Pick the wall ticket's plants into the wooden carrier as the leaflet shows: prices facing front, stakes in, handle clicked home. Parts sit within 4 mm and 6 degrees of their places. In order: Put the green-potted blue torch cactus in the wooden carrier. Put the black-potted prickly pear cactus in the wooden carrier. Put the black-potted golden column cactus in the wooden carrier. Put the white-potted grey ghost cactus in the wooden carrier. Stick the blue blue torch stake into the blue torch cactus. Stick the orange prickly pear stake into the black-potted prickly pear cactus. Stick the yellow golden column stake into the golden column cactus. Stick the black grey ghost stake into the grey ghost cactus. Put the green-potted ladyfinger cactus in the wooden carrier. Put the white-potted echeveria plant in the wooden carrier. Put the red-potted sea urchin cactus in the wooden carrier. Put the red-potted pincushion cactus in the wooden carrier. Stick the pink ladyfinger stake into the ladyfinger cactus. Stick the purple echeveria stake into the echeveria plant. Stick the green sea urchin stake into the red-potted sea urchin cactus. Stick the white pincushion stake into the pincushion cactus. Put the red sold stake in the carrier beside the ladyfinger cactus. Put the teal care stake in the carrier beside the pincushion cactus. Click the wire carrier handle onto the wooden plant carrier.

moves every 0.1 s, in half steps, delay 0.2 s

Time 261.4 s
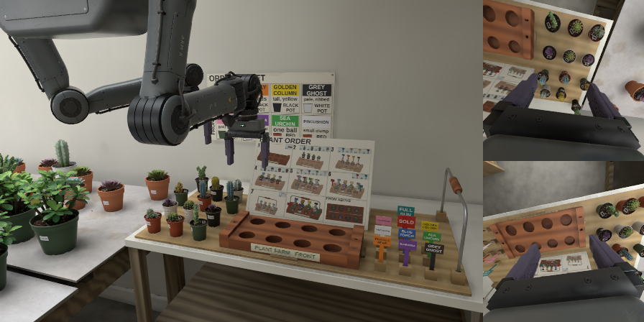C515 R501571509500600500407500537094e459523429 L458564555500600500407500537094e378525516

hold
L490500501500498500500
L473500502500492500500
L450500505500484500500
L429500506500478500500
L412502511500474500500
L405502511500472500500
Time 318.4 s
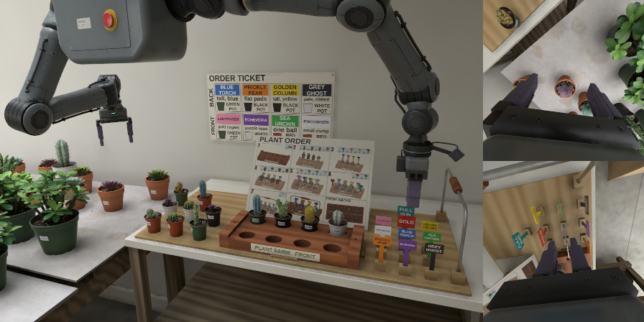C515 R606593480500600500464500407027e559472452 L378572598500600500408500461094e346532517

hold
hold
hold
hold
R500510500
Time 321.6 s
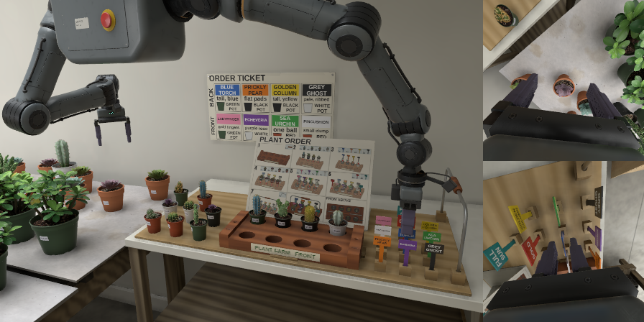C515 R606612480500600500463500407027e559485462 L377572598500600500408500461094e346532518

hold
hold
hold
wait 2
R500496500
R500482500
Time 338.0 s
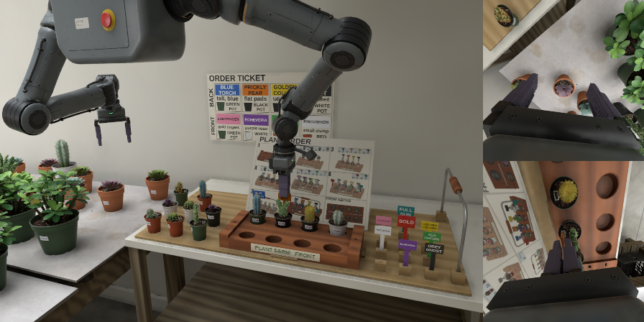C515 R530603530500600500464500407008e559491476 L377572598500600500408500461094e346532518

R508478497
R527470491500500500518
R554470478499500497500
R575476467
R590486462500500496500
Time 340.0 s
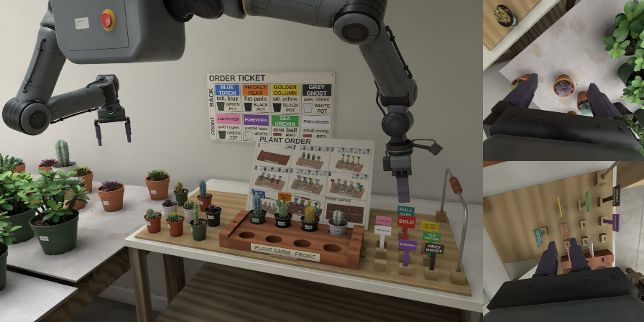C515 R614596494515599494463500407026e561478463 L377572598500600500408500461094e346532518

R541526483
R518524492
hold
hold
R500500500
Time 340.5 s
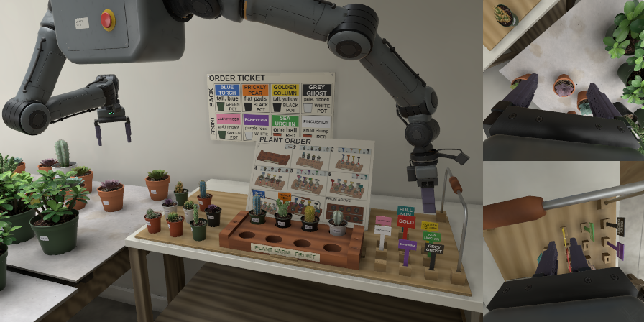C515 R624602490516599494463500407026e561485471 L377572598500600500408500461094e345532518

hold
hold
R500514500
R500528500
R497536501
R498536499
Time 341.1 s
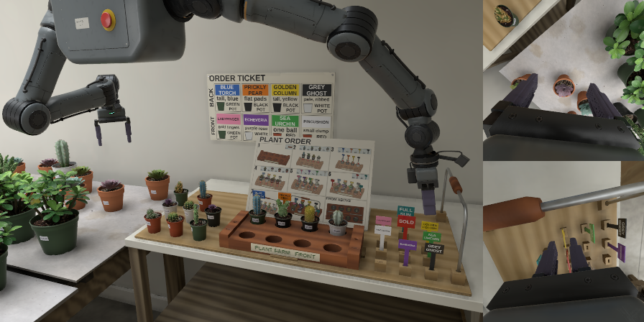C515 R624605490516599494463500407026e560488473 L377572598500600500408500461094e346532518

R500532500
R498526499
R500514500
hold
hold
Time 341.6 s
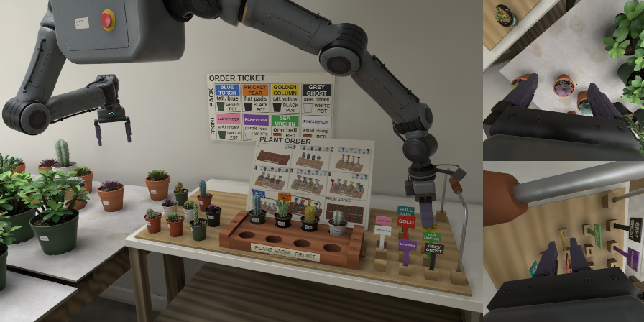C515 R624612490516599494463500407026e558495479 L377572598500600500408500461094e345532518

R500500500500500500474
hold
hold
hold
hold
hold
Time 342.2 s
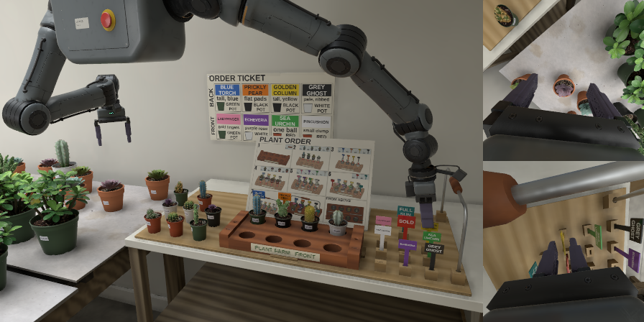C515 R624612490516599494463500407018e558495479 L377572598500600500408500461094e346532518

R500498500
R501482498
R501464498
R501444498
R500428500
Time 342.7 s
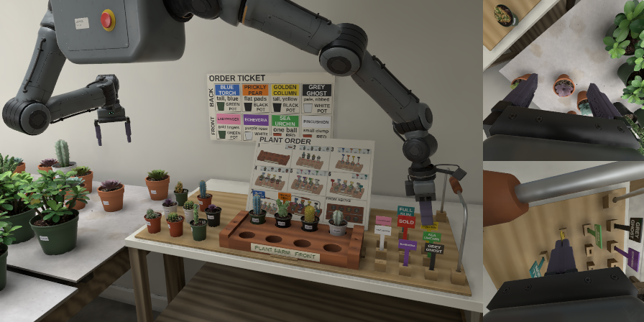C515 R624611490516599494463500407001e558493478 L377572598500600500408500461094e346532518

R500410500e512428447
R495404502e507428447
R470414512
R441436527
R419466538
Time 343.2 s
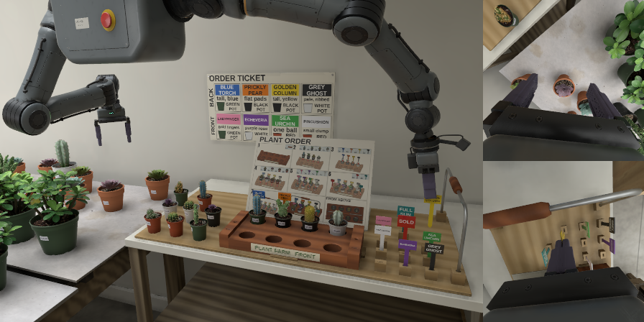C515 R624590490517598494463500407001e562476463 L377572598500600500408500461094e346532518

R409490542
R404500543
R404502543
R404502543
R404500545
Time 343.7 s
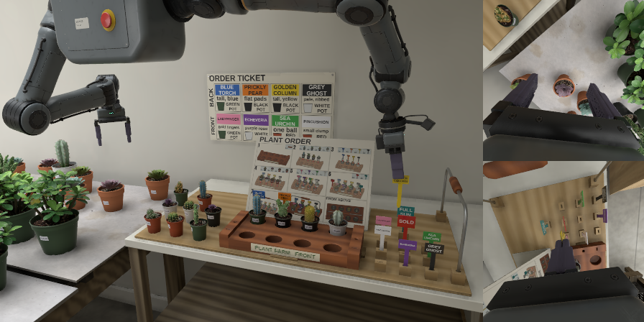C515 R602580500516598494463500407001e560468453 L377572598500600500408500461094e346532518

R404500545
R404502545
R404502543
R404502543e509518538
R405504541
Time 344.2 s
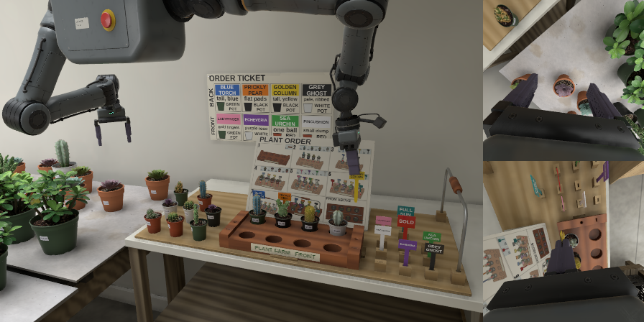C515 R573581513516598494463500407001e561472457 L377572598500600500408500461094e345532518

R410510540
R427538528
R450560517
R474556505
R494540500
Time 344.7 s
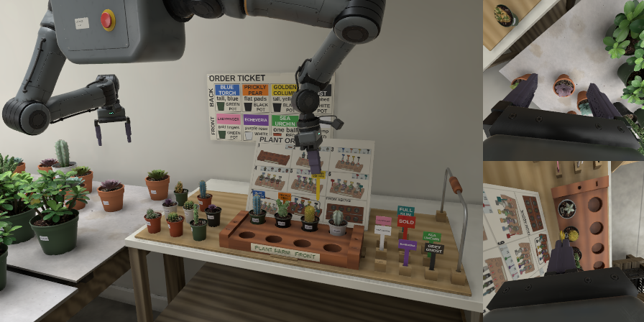C515 R550586523516598494463500407001e562481469 L377572598500600500408500461094e345532518

R501522498
hold
hold
hold
R500502500
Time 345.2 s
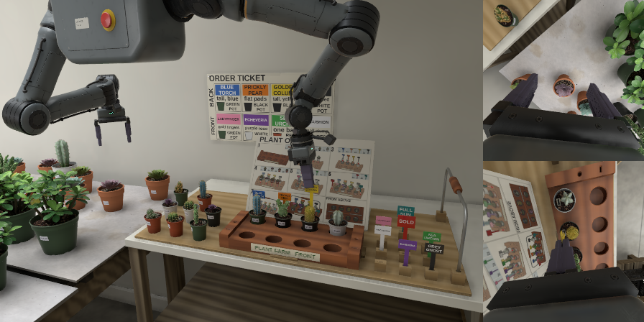C515 R548594523516599494463500407001e561483471 L377572598500600500408500461094e345532518

R500506500
R500510500
R502512501
R500512500
R500510500500498500500
R500510500
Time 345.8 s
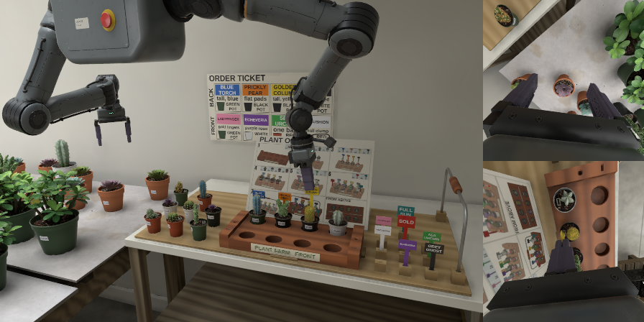C515 R548597523516599494463500407001e561485471 L377572598500600500408500461094e346532518

R500512500
R500512500
R500510500
R500510500
R500510500
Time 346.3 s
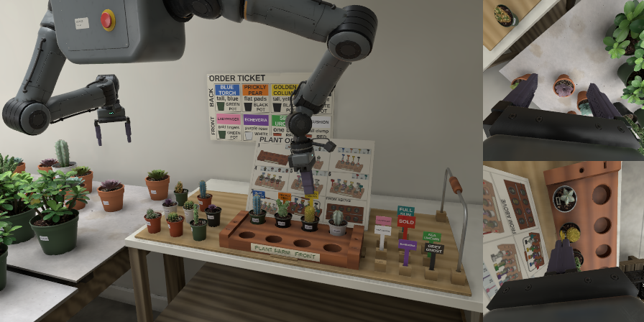C515 R548600523516599494464500407001e561486472 L377572598500600500408500461094e345532518

R500510500
R500512500
R500512500
R499508502
R500504500
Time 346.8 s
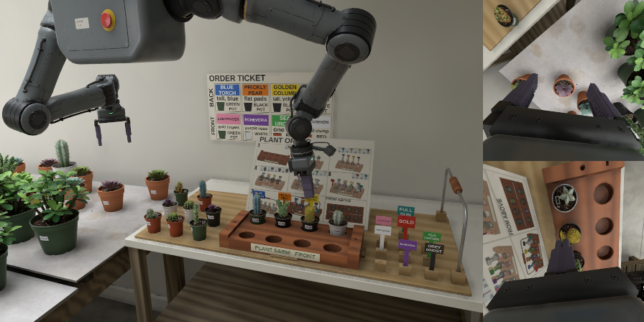C515 R548603523516599494464500407001e560488473 L377572598500600500408500461094e345532518

hold
hold
hold
R500500500500500500510
R500500500500500500508
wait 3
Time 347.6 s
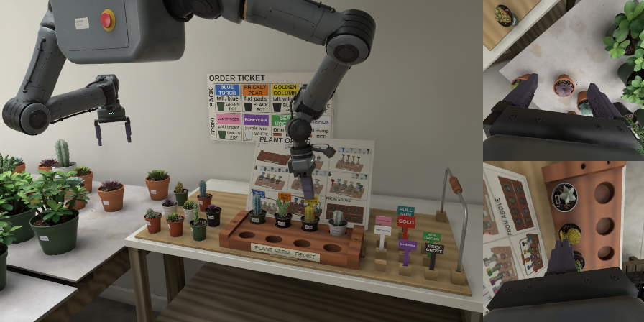C515 R548603523516599494464500407003e560488473 L377572598500600500408500461094e346532518

hold
R503492499
R506476496
R517462483500500500518
R538458461
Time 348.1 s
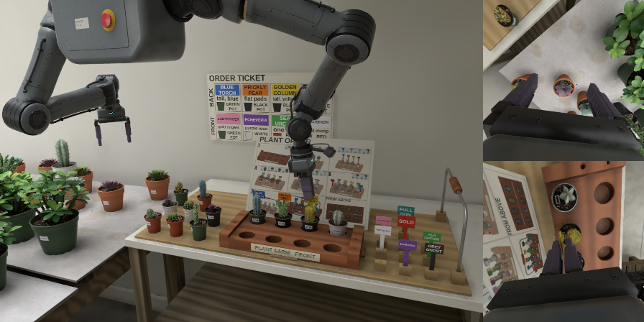C515 R549602523516599494464500407008e560486472 L377572598500600500408500461094e346532518

R558466443501500503500
R571482433502500505500
R575494428503500508500
R577498427503502508500
R577498427502500505500
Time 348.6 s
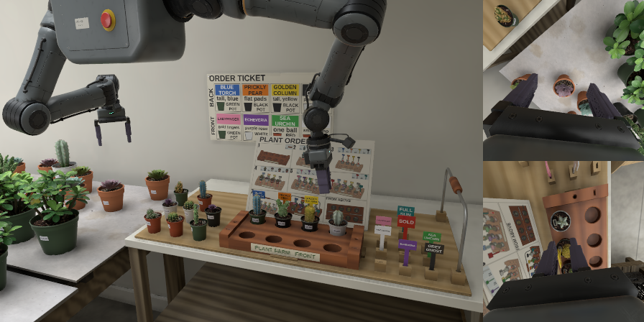C515 R562594509513599495464500407026e560474455 L377572598500600500408500461094e346532518

R575500428502500505500
R575500426502500505500
R575500426502500505500
R575500426502500505500
R575500426502500505500
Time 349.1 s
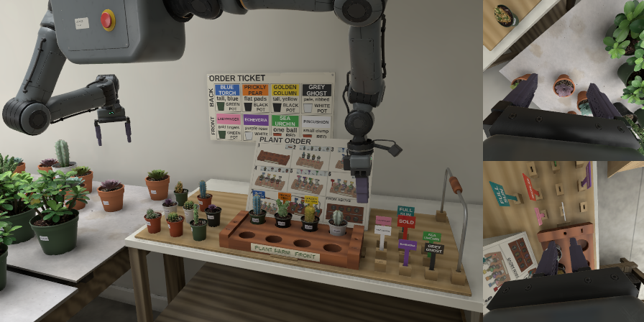C515 R584594489508600497463500407026e557467446 L377572598500600500408500461094e346532518

R575500426502502505500
R577502429502502505500
R571510431502500505500
R565526437502500505500
R551536451e511546545
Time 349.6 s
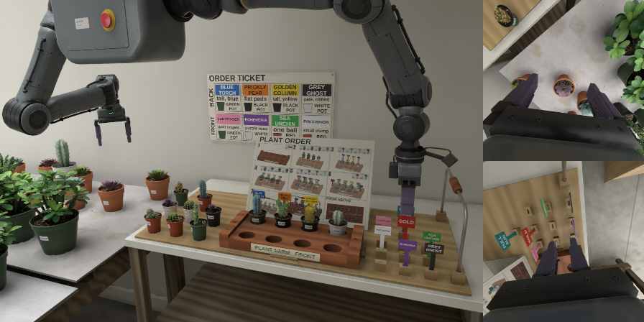C515 R605594468502600500463500407026e558470448 L377572598500600500408500461094e346532518

R527538474
R512528492
R502516494
hold
hold
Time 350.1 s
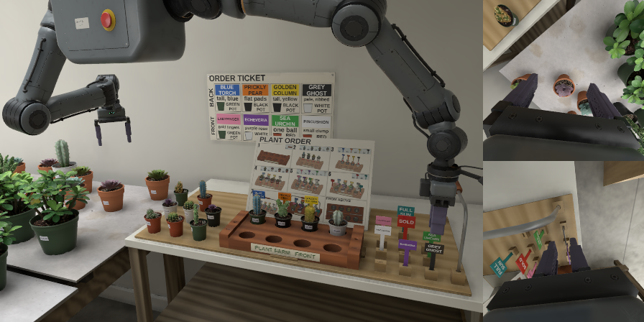C515 R614603459500600500463500407026e559479456 L377572598500600500408500461094e345532518

hold
R500512500
R498526499
R496534500
R498534499
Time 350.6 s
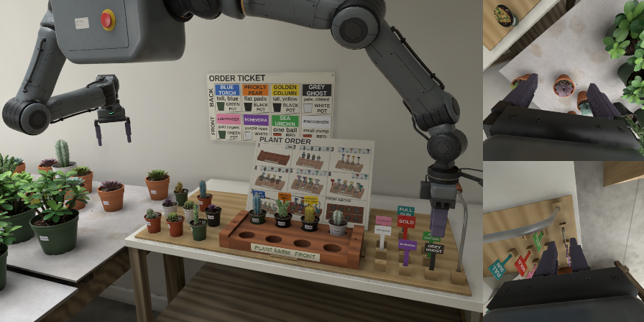C515 R614604459500600500463500407026e559482457 L377572598500600500408500461094e346532518

R500530500
R500524500
R500512500
hold
hold
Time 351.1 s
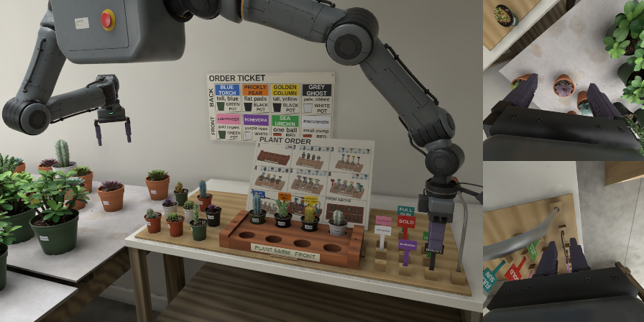C515 R613612459500600500463500407026e557489462 L377572598500600500408500461094e346532518

R500500500500500500474
hold
hold
hold
hold
hold
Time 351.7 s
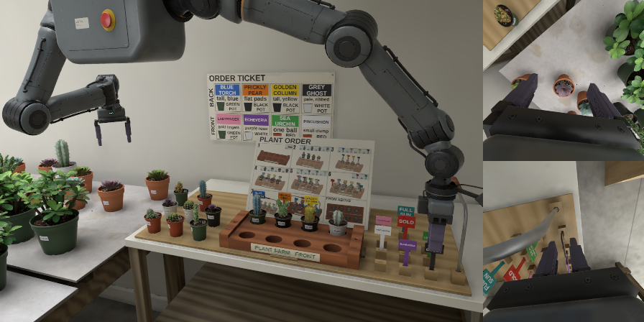C515 R613613459500600500463500407015e557489462 L377572598500600500408500461094e346532518

hold
hold
R501490498
R501472498
R501450498
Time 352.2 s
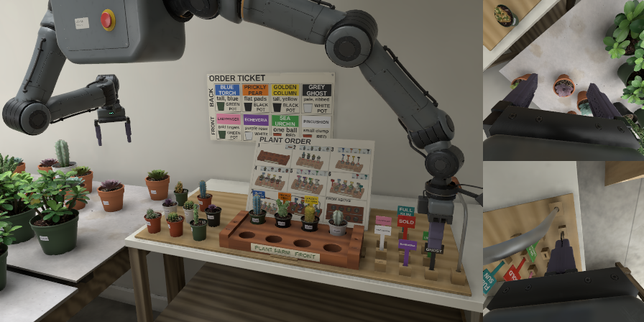C515 R613612459500600500463500407001e558488461 L377572598500600500408500461094e346532518

R500432500
R502416501
R502402501
R491406514
R470428538
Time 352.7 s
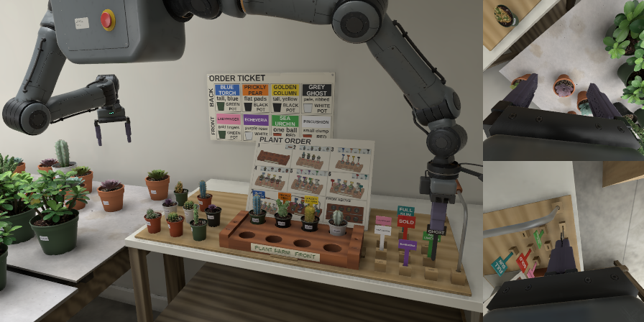C515 R614597459501600500463500407001e559474452 L377572598500600500408500461094e346532518

R451456561
R439482575
R434498584
R432502588
R433502586
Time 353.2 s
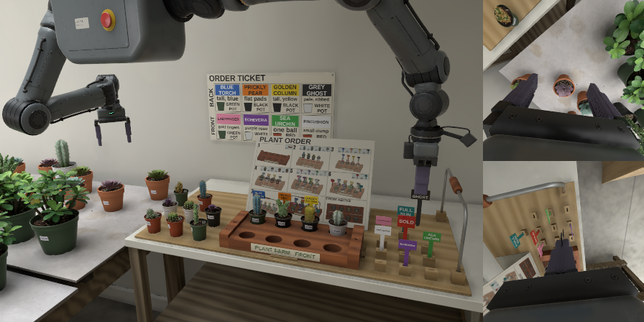C515 R602580473501600500463500407001e555462442 L377572598500600500408500461094e346532518

R435500586
R433500586
R433500586
R433502586
R435502586
